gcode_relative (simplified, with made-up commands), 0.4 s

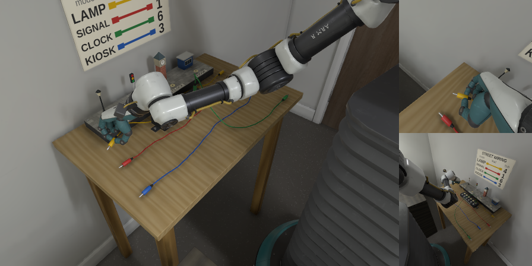R 502 -566 51, 27 5 -96, 42 -90 7, 0, tips 18 35 105, 19 57 108, 7 44 63, -10 41 57, -21 41 51. Base. Camera 657 44 633, -44 -58 -69, -79 61 -1

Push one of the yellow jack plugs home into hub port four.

G91 G1 X-50.7 Y-5.6 Z20.5 A-9.3 B12.6 C4.1 S0.0
M100 (thumb) 0.2 3.8 -2.1
M100 (index) 0.6 -2.9 -2.1
M100 (middle) 0.0 1.2 -0.6
M100 (ring) 0.1 1.0 -0.6
